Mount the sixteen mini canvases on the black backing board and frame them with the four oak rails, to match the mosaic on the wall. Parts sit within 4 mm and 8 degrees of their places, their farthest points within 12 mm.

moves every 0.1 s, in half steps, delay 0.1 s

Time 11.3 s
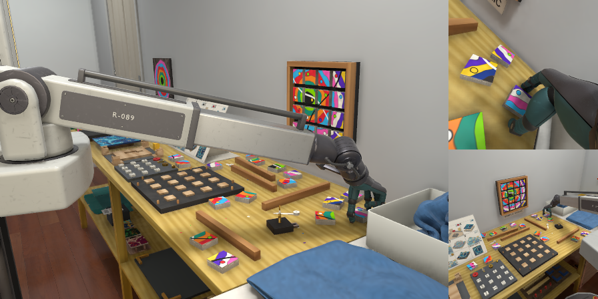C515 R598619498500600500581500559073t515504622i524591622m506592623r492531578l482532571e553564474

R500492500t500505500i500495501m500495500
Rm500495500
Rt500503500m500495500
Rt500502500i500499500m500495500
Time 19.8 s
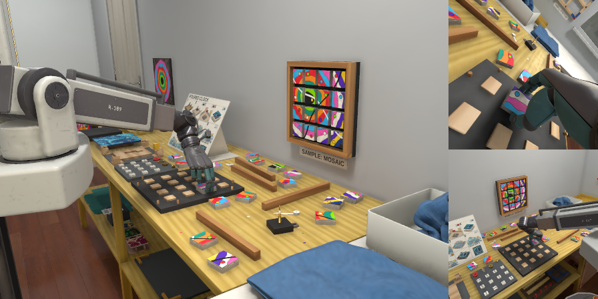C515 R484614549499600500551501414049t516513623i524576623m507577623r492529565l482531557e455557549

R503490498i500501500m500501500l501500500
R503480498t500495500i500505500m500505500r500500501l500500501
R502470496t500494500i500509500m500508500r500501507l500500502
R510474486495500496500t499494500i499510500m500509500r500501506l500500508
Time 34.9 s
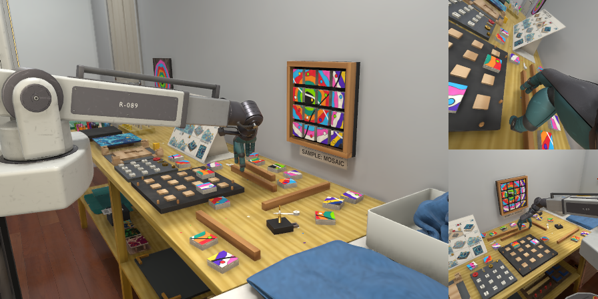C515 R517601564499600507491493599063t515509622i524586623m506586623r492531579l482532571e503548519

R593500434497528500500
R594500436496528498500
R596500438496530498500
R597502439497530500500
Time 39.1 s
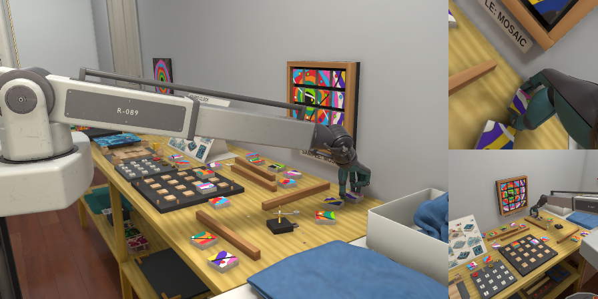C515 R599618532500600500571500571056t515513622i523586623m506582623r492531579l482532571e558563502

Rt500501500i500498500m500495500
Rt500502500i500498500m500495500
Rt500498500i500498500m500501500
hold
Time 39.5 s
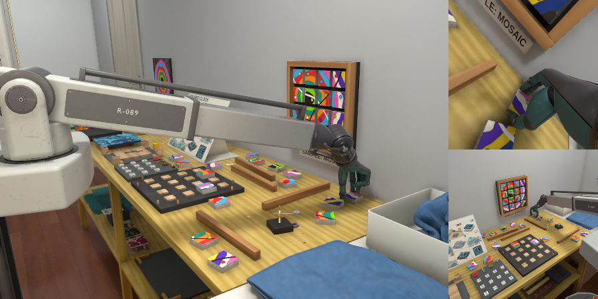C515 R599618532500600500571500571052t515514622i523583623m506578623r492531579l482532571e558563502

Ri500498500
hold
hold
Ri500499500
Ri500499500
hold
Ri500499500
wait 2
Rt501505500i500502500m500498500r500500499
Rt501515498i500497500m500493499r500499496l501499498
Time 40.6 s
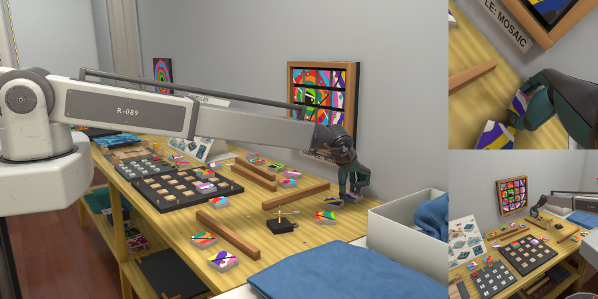C515 R599618532500600500571500571053t515512622i523580623m506580623r492531579l482532571e558563502

Rt500503500i500501500m500497500r500500499l501500500
Rt500498500i500504500m501500500
Rt500507499i500499500m500495499r500500499l501500500
Rt501518496i500494500m500491498r500499496l501499497
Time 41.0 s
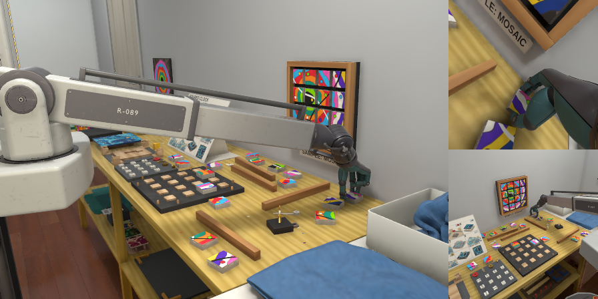C515 R599618532500600500571500571050t515515622i523581623m506579623r492531578l482532570e558563502

Rt502525494i499489499m499487497
Rr500499496l502499496
Ri499490499m500485496r500499496l502500496
Rr500499496l502500496
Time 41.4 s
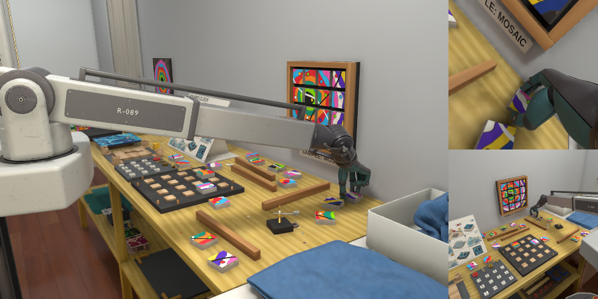C515 R599618532500600500571500571046t516518622i523580623m506579623r492530574l483531566e558563502

Rr500499496l501499496
Rt501523494r500499496l500499496
hold
R500484497r500499496l500500498
R500454497r500499496l501501498
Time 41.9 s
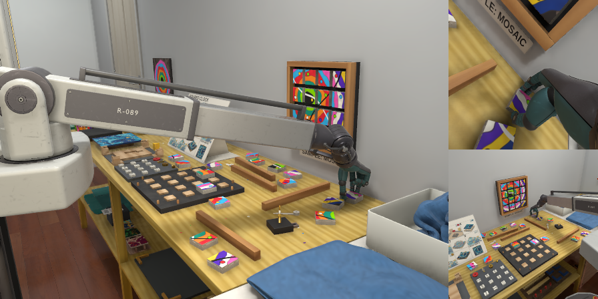C515 R599618532500600500571500571046t516518622i523579623m507578623r492529569l483530560e558563502

R494430485
R479422463
R465434447500496500500r500500497l500501499
R452460439500490500500
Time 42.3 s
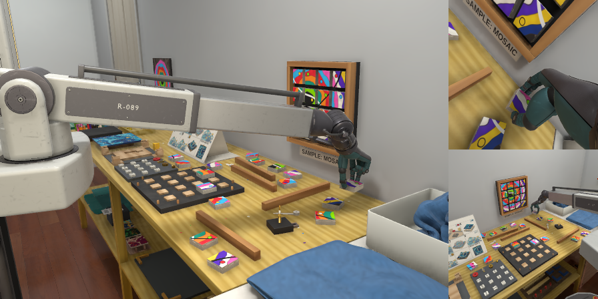C515 R597605528501600500571500571046t516518622i523579623m507578623r492528566l484531557e556552498

R445484446500480503500
R442496463500470503500
R442500473500464500500
R439500477500462500500
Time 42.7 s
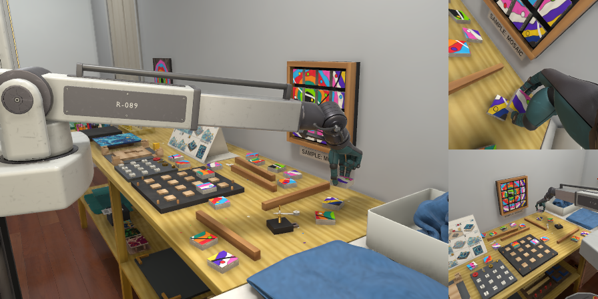C515 R585599517500600500560500580046t516518622i523579623m507578623r492528565l483531556e547546487

R438502475500460503500
R436502472500460503500
R438502471500462503500t500523494r499501498
R439500469501464502500
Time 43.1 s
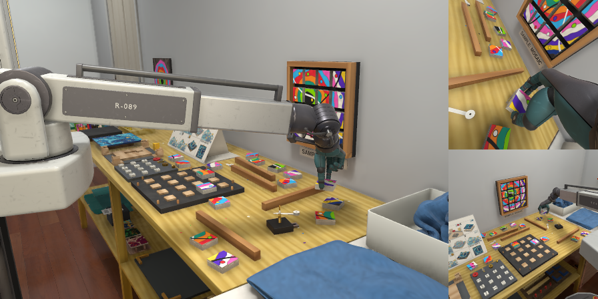C515 R570599511501600500531500595046t516518622i523579623m507578623r492528564l483531556e539546478

R447500474501468502500
R459502480500476503500
R476502487498486501500
R491500494498494501500
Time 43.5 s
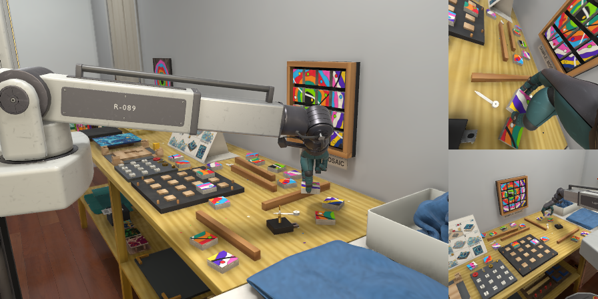C515 R559599506500600500511500599046t515518622i523579623m507578623r492529564l483532556e535546474

hold
hold
hold
hold
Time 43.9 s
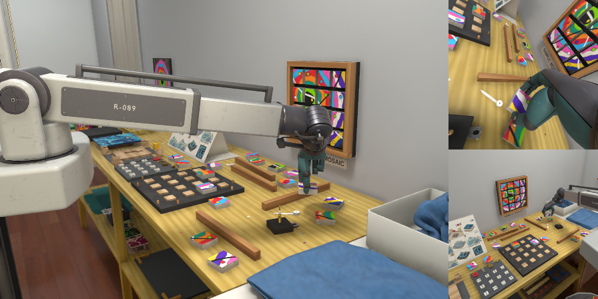C515 R559599506500600500510500600046t515518622i523579623m507578623r492529564l483532556e535546474

B499502500
B497507500
B495515500
B492523500
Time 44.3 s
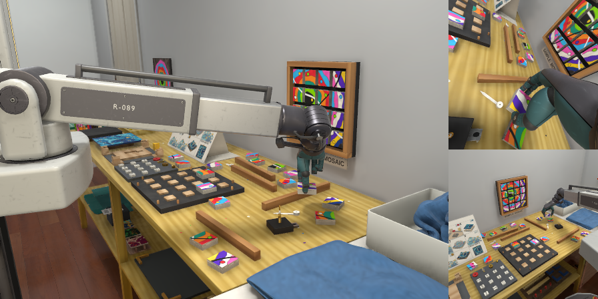C515 R557599508500600500510500599046t515518622i523579623m507578623r492529564l483532556e533546476

R500500503t502523494m499485496 B489530500
B486537500
B484543500
B483547501
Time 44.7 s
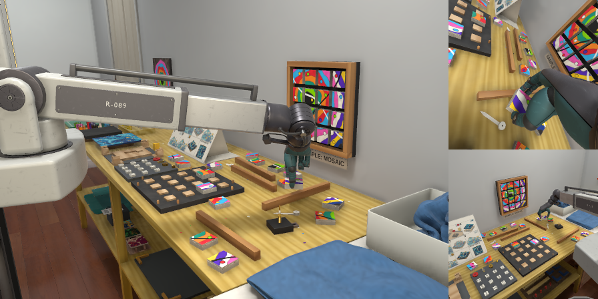C515 R550600520500600500510500599046t515518622i523579623m506578623r492529564l483532556e527546486

B482550501
B481553500
B480554500
B480554500
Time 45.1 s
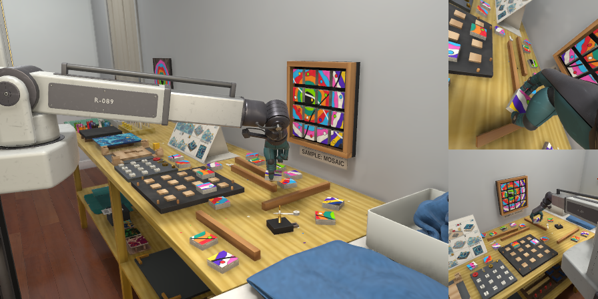C515 R536599539500600500510500600046t515518622i523579623m506578623r492529564l483532556e514546505

B481552500
B482549500
B483545500
B485540500
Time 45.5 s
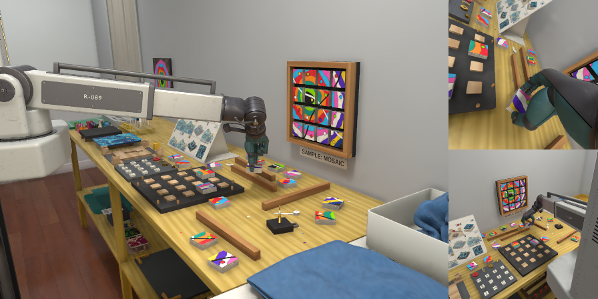C515 R523599559500600499510501600046t515518622i523579623m506578623r492529564l483532556e501546525

B487534501
B490527501
B493519500
B496512500
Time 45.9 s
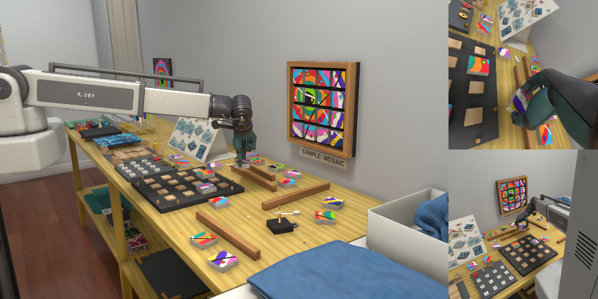C515 R514599572500600499510501600046t515518622i523579623m506578623r492529564l483532556e490546539

hold
hold
hold
hold
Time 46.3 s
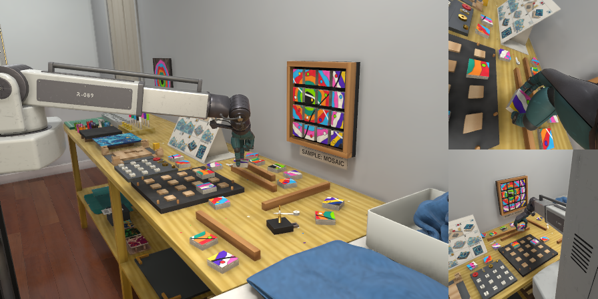C515 R513599573500600500510500600046t515518622i523579623m506578623r492529564l483532556e490546541

hold
hold
hold
R481500484500492500500
R459500470500482500500
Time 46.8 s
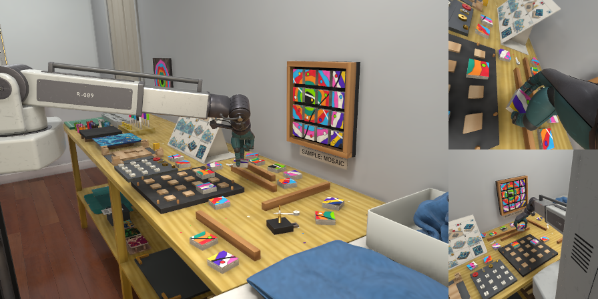C515 R513599573500600499510501600046t515518622i523579623m506578623r492529564l483532556e490546541

R443500457500474500500
R434500451500468500500
R428500446500466500500
R425500445501466502500
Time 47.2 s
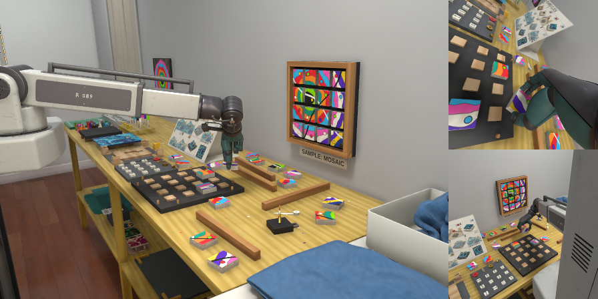C515 R502600565501600500492500600046t515518622i523579623m506578623r492529564l483532556e483546534

R425500445500466503500
R425500445498466501500
R425500445500466500500
R426502444500466503500
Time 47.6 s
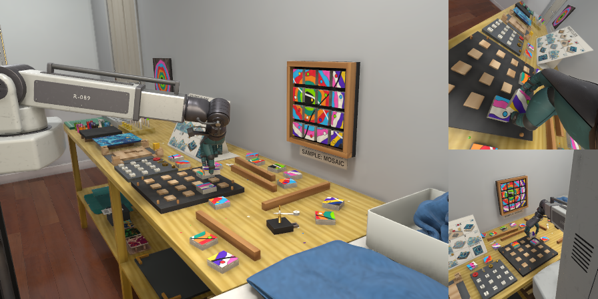C515 R486600553501600500468500595046t515518622i523579623m506578623r492529564l483532556e473545526

R434516451500468503500
R444530459498472501500
R464536474498482501500
R486536488
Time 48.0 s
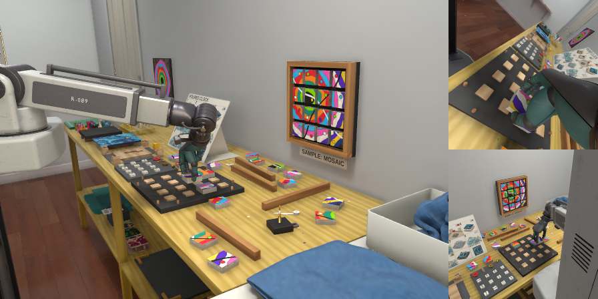C515 R471603542501600501447500585046t515518622i523579623m506578623r492529564l483532556e464548520

R499524496
Rt501523494i500491500
hold
hold
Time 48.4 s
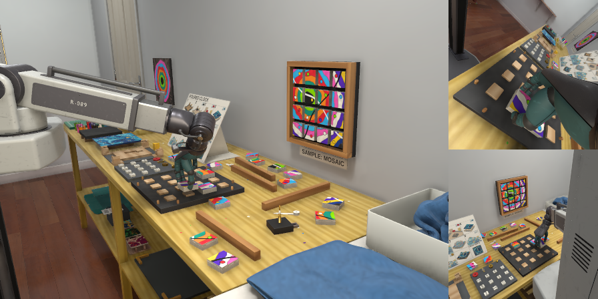C515 R469608541501600500444500583046t515518622i523579623m506578623r492529564l483532556e463552519

R500508500503498500500
R503516500504498499500
R503518500
R502516499
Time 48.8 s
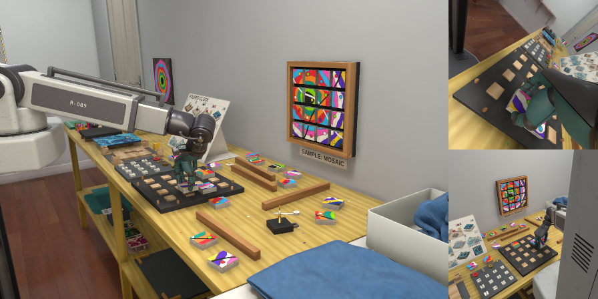C515 R469609541501600502444499583046t515518622i524579623m506578623r492529564l483532556e463554519

R502514499
R502510499
R501508502
R501508502
